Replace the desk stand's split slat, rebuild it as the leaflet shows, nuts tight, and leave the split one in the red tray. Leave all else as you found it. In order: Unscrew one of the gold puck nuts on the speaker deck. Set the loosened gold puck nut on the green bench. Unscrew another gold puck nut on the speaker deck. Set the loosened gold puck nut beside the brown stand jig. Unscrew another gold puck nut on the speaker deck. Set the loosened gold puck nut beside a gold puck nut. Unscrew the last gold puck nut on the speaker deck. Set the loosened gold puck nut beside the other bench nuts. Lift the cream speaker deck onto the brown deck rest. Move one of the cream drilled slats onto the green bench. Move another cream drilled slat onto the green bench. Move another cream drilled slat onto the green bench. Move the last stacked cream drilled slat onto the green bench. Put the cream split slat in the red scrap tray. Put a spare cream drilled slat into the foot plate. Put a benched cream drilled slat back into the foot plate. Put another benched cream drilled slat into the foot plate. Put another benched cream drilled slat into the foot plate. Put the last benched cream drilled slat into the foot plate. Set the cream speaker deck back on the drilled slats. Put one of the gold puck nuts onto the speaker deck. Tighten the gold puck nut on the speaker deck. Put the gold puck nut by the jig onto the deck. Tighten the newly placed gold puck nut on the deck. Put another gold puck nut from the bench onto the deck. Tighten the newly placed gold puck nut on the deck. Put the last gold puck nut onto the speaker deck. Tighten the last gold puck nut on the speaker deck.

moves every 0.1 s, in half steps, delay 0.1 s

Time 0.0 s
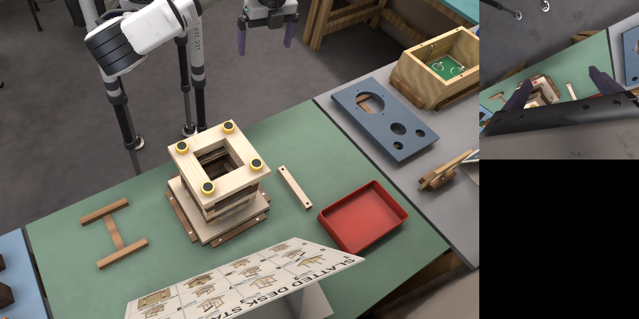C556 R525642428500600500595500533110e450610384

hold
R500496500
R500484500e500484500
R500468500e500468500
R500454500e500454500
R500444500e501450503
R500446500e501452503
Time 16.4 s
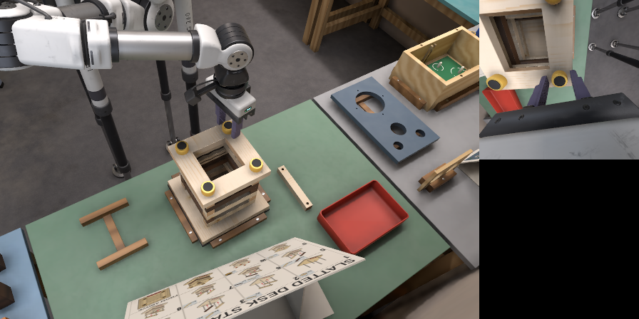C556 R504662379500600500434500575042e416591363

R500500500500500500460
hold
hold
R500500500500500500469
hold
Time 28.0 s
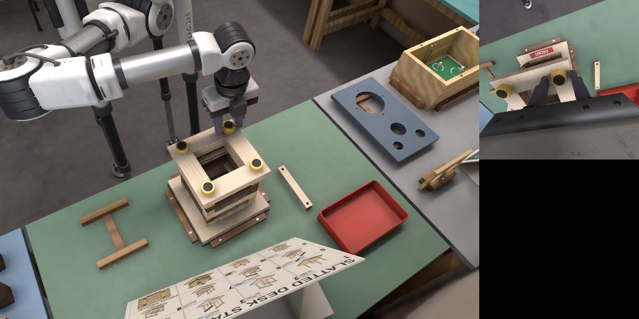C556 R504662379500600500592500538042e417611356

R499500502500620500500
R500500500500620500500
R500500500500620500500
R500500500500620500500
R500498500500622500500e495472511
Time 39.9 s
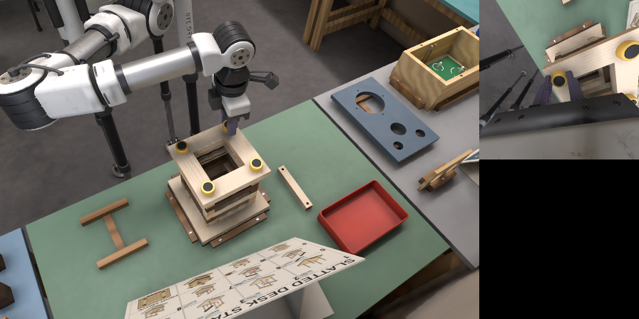C556 R504662379500600500545500411029e418616355

R499500497500380500500
R499498497500380500500e499494502
R499498497500380500500e499494502
R499498497500380500500e502496501
R499498497500380500500e499494502
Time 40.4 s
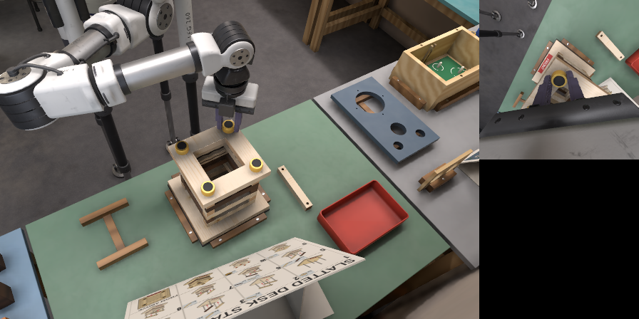C556 R504662379500600500600500493029e418616355

R501498498500378500500
R501498498498378499500e499492502
R501498498498380499500e499492502
R499496497498380499500
R501496498500388500500
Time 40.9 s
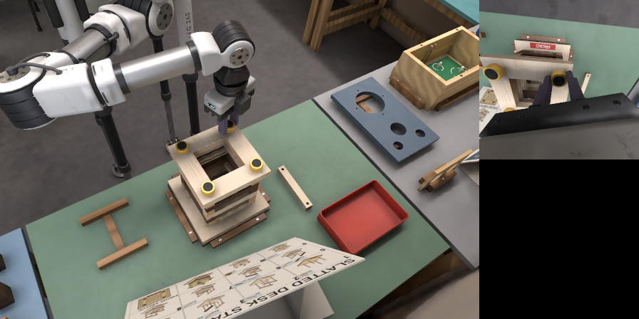C556 R504661379500600500547500588029e418616355

R501498498500426500500
R501500498500468500500
hold
hold
R501484498498504499500
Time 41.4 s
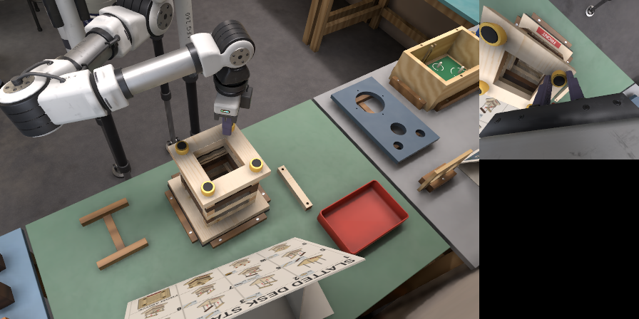C556 R504661379500600501515499599029e419620354

R504470500498508499500
R518466509499528502500
R536474522501550503500
R557494533500578500500
R574512540501596498500
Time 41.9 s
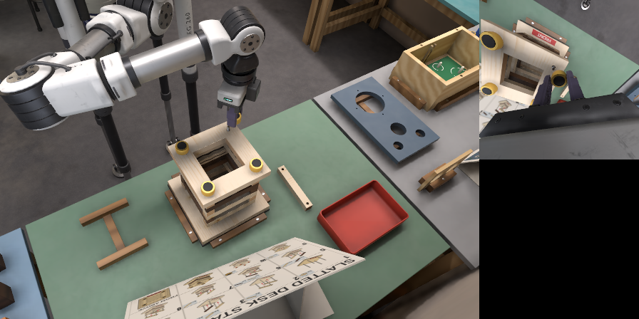C556 R509655382499600500538500592029e423613353

R582532545501602498500
R586548548500598500500
R577568542500594500500
R564582537501592498500
R547590526499596497500
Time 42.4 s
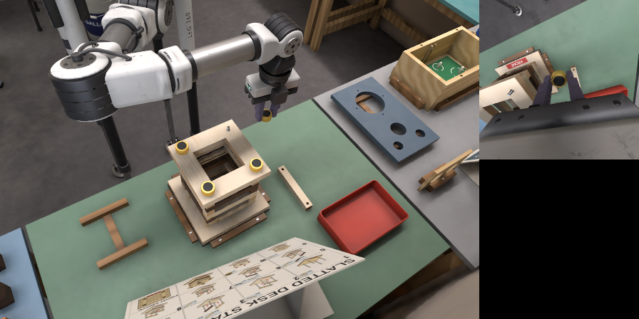C556 R530669393499600500597501525029e451603350

R532594520499604497500
R522600514500608500500
R515606509501608498500
R509606505500602500500
R505602503500590500500
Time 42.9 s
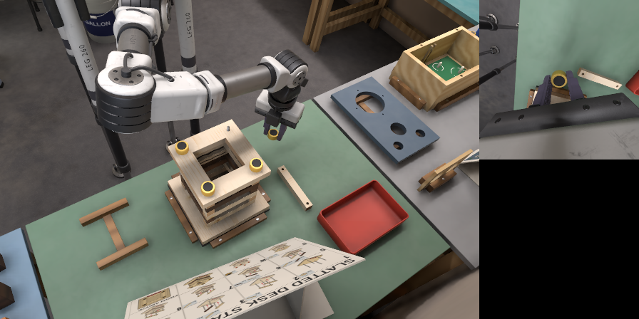C556 R535694396500600500580500440029e463610349

R501582503500570500500
R500562500499548497500
R498542499498524499500
R500530500500508500500
R502516501
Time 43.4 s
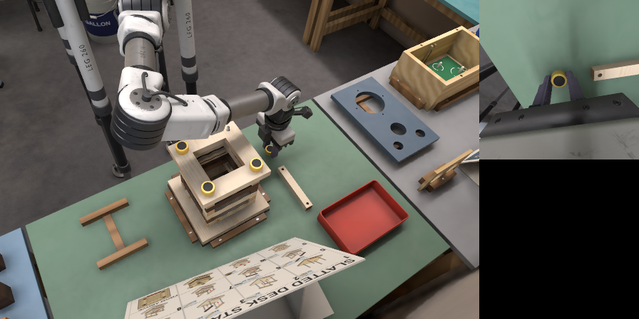C556 R535709396500600500553500415029e466619348

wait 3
R500502500
hold
R500502500
hold
hold
R500504500500500500513
hold
hold
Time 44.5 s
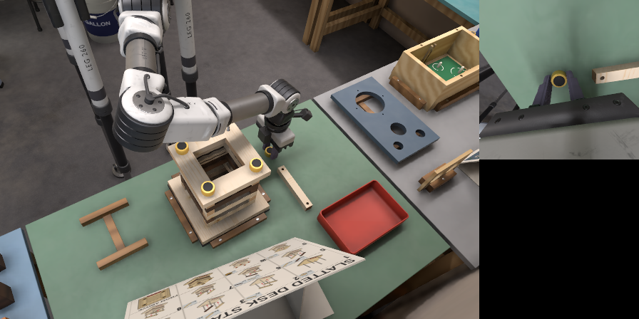C556 R536710396500600500553500415029e466620348

hold
hold
hold
R500490500
R500472500
R498444499500518500500
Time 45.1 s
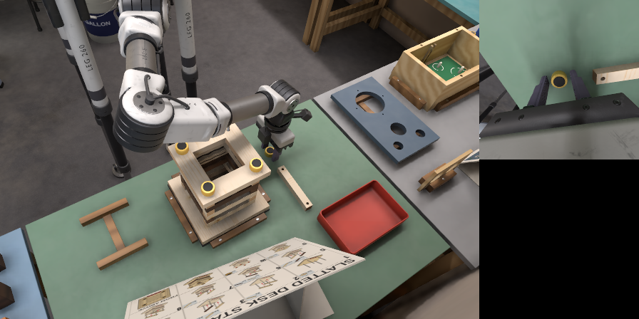C556 R536710396500600500553500415042e466620348

R498416499500550500500
R498394499500578500500
R499382497500594500500
R494380491502606501500
R487382483501614503500
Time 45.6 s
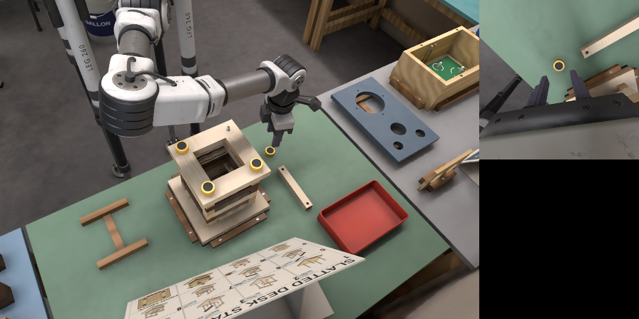C556 R535686396501600500502500400042e459605350

R480392471501618503500e447440514
R473402460499620502500e435464510
R462418447500620500500e425486508
R453432434500620500500e418496508
R446448420502620501500e411490516
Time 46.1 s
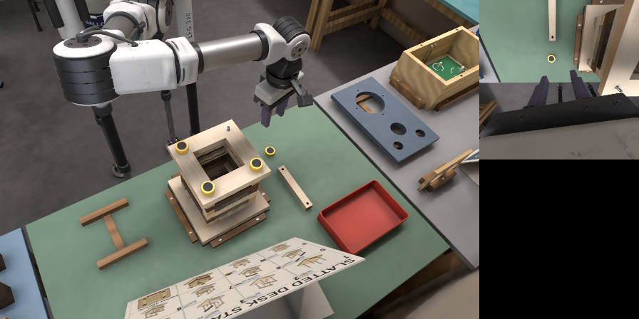C556 R529661387500600500416500446042e443596353

R438462409502618501500e409508515
R433474403499614502500e408506521
R429486401499608502500e412498529
R429492398499604502500e420484536
R429496398500602500500
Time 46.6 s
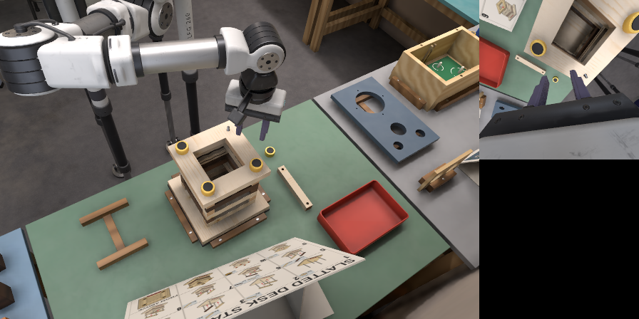C556 R513654364500600500408500540042e420595359

R431496402500600500500
R433496406500596500500
R444496419499580502500
R458498439499558502500
R475500464499536502500
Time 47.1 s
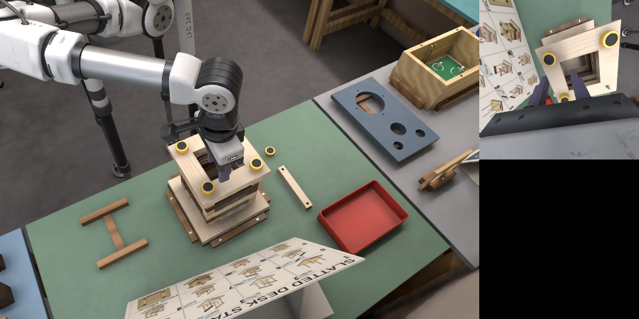C556 R498653342500600500460500592042e410592365

R489500484
R498500496500504500500
hold
hold
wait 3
R500512500500504500500
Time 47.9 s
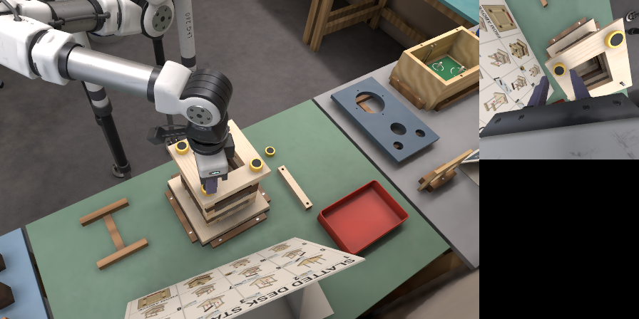C556 R494653338500600500475500597042e409591367

R500526500500506500500
R498536499500506500500
R498536499
R499534502500502500500
R501530503
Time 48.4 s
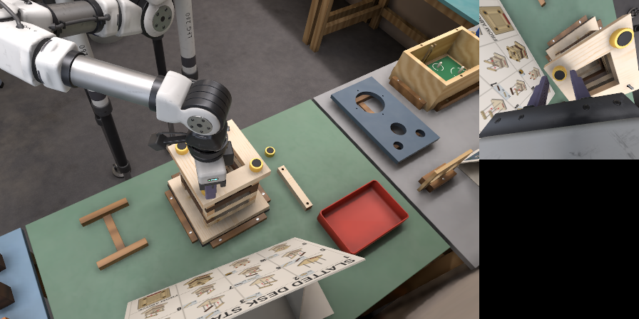C556 R494658338500600500478500598042e408592366

R500518500e499514495
hold
hold
R500500500500500500460
R500500500500500500460
R500500500500500500460
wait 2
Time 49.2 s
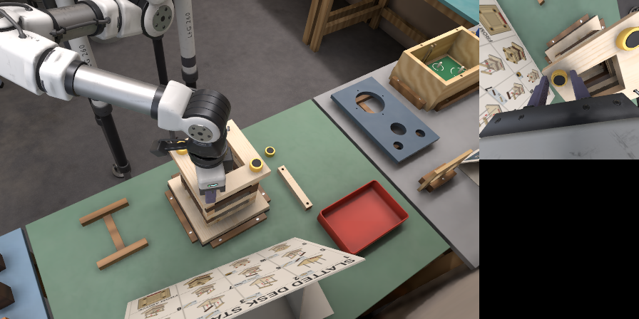C556 R494663338500600500479500598042e408595365

hold
R500500500500500500460
hold
hold
hold
R501500498500454500500
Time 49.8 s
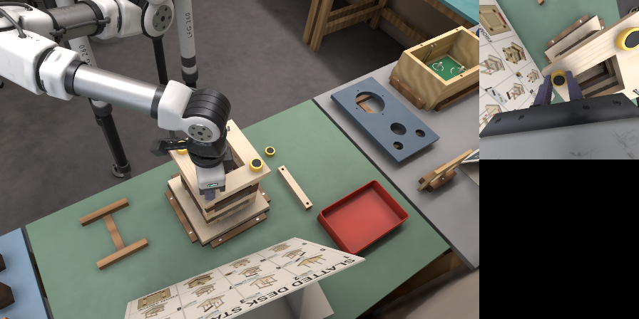C556 R494662338500600500479500598027e408595365

R501500498500408500500
R501500498500380500500
R501500498498378499500
R501500498498378499500
R501500498501378498500e496538491
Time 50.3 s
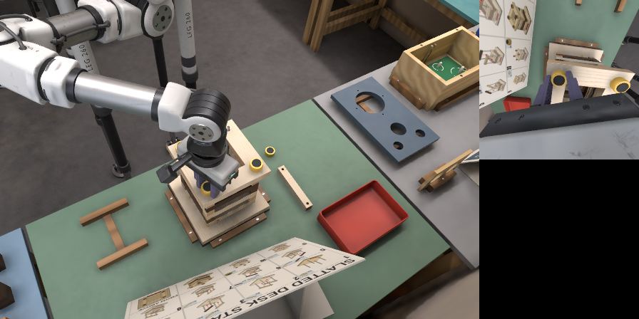C556 R494663338499600500415500552027e407600363

R501500498501378498500
R501500498499378497500
R501500498499378497500
R502500497499378497500
R502500497501380498500
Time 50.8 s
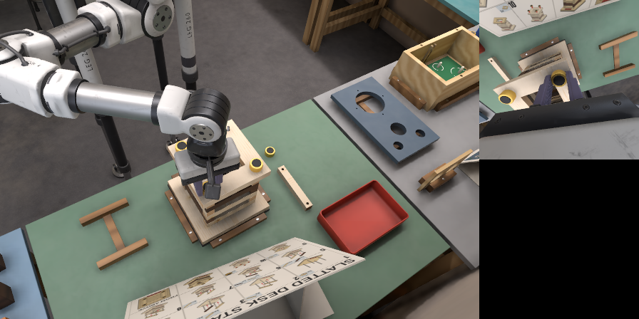C556 R494663338499600500417499444027e407609361

R502500497501380498500
R502500497501378498500
R501500498501378498500
R501500498501378498500e500528496
R503500499501378498500
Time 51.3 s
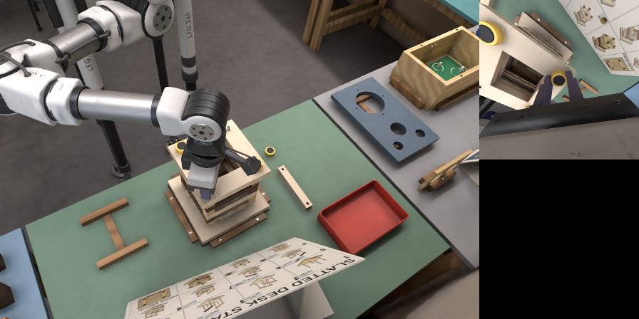C556 R494662338499600500496500400027e407613360

R503500499501378498500
R503500499501378498500
R503500499501378498500e499492502
R503500499500378500500
R501500498500380500500
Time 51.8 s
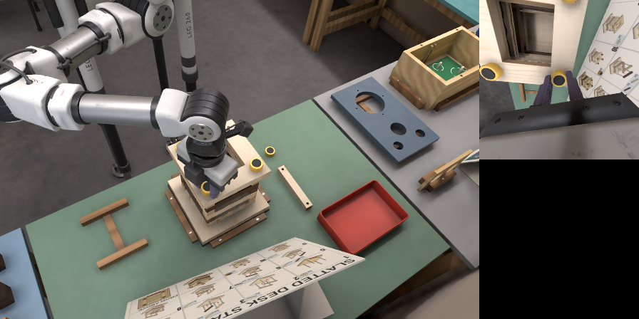C556 R494662338500600500584500446027e407617360

R501500498500380500500
R501500498500378500500e501506498
R503500499500378500500e499484502
R501500498500378500500
R501500498500386500515
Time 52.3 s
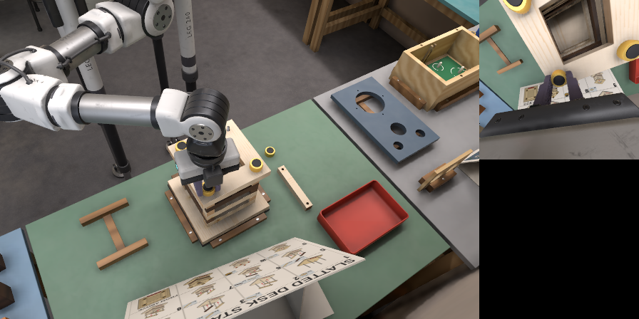C556 R494662338500600500589500545027e407617360

R500500500500426500500
R500500500500468500500
hold
hold
hold
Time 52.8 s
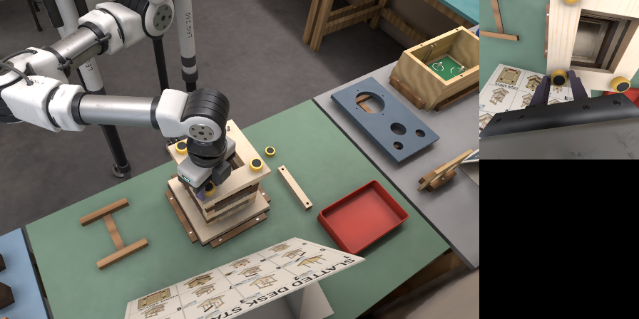C556 R494662338500600500562500579042e407618360

R500500500500508500500
R500500500500546500500
R500500500500590500500
R500500500500614500500
R500500500500620500500
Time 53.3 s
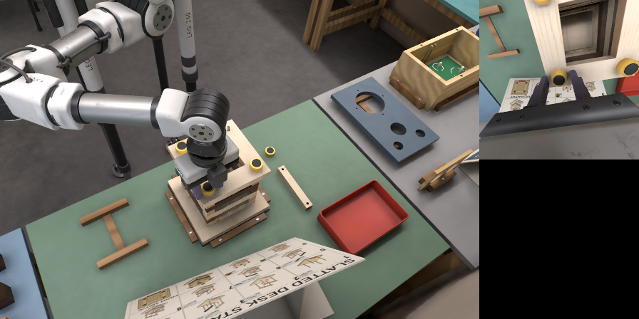C556 R494662338500600500592500540042e407615360

R500500500500620500500
R500500500500622500500
R500500500500620500500
R500500500501620498500
R500500500500620500500
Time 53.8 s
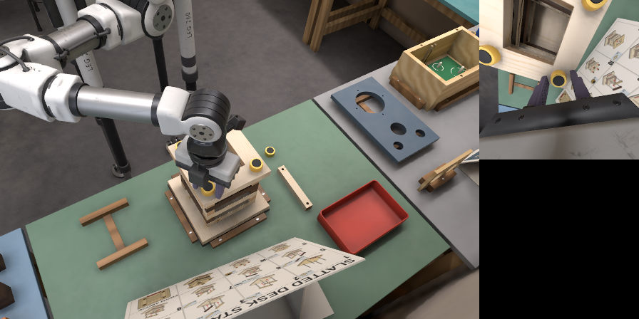C556 R494662338500600500586500450042e407610361

R500500500500622500500
R500500500500622500500
R500500500500620500500
R500500500500620500500
R502500501500620500500
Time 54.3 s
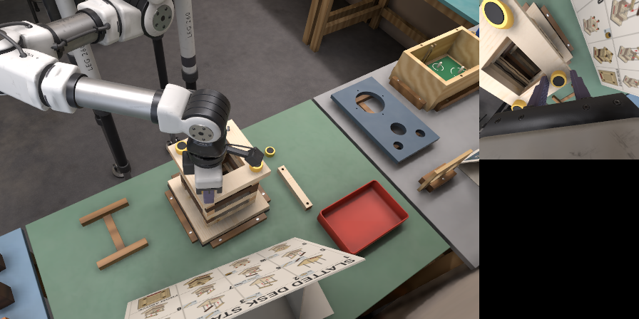C556 R494662338500600500490500400042e407602363

R500500500500620500500
R500498500500620500500
R500500500500622500500e500492504
R500500500500622500500
R500500500500620500500e498506499
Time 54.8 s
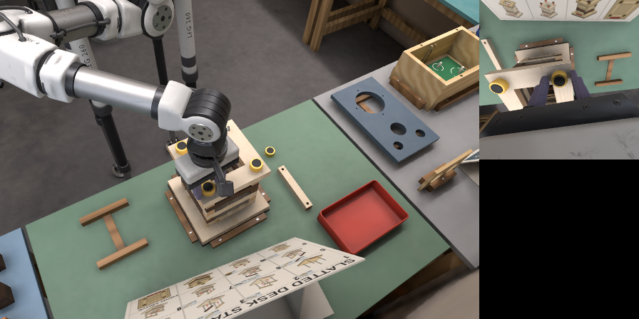C556 R494662338500600500414500449042e408596364

R498498499500620500500e498504499
R500500500500620500500
R500502500500620500500e501504498
R502500501500620500500e501504498
R502500501500620500500
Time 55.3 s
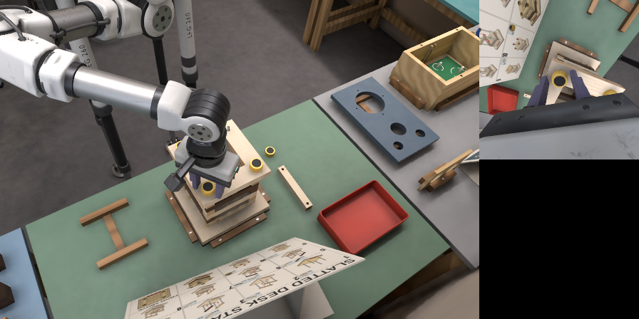C556 R494662338500600500418500557042e408597364

R498500499502622501500e503498499
R500498500500614500500e498504499
R500502500500574500500
R500500500500532500500
hold
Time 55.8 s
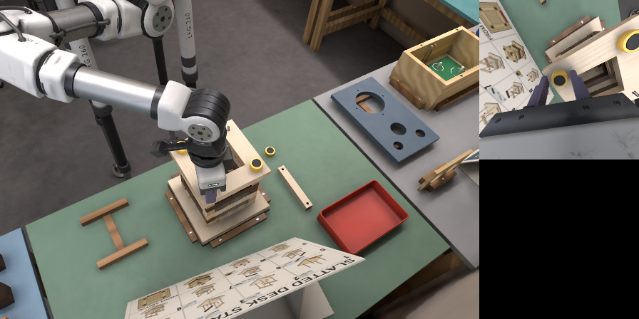C556 R494663338500600500478500598042e408596365

R500498500500500500460
R500500500500498500460
R500500500500500500460
R500500500500500500500
hold
hold
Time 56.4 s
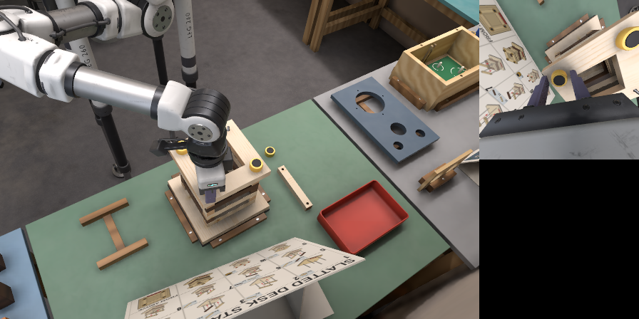C556 R494662338500600500479500598042e408596365

hold
hold
R500500500500500500460
hold
hold
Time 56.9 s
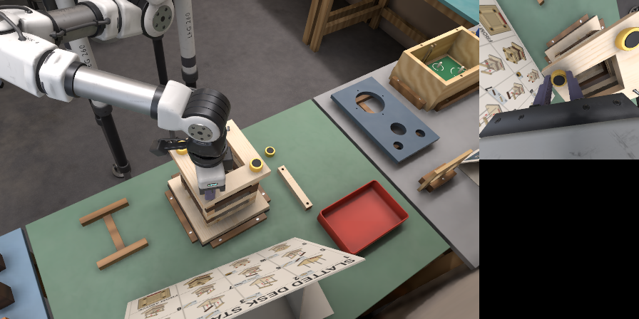C556 R494662338500600500479500598028e408596365

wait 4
R501500498500454500500
R501500498500408500500
R501500498500380500500
R501500498500378500500
R501500498500378500500
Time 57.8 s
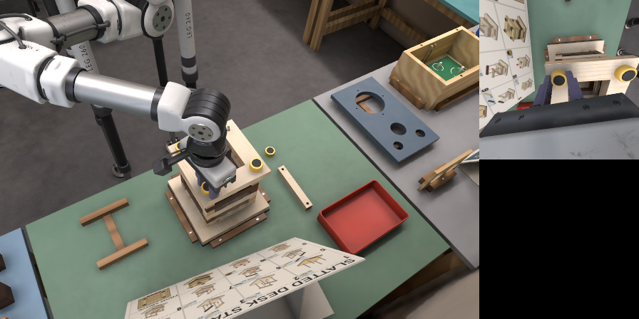C556 R494662338500600500427500569028e407600364

R501500498500378500500e496538491
R501500498498378499500
R501500498498378499500
R501500498498378499500
R502500497500378500500
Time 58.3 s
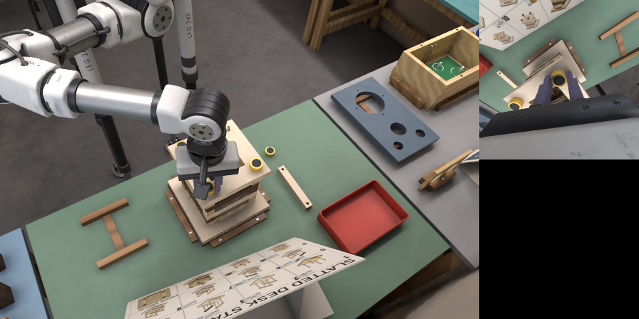C556 R494662338500600500404499472028e407608362

R502500497500378500500
R501500498501378498500
R501500498501378498500
R501500498501378498500
R501500498501378498500
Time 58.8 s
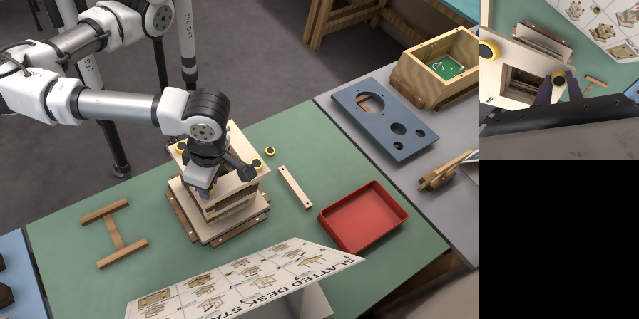C556 R494662338500600500475500403027e407613360

R501500498500378500500
R501500498500378500500
R501500498500378500500e500496500
R501500498500380500500
R499500497500380500500
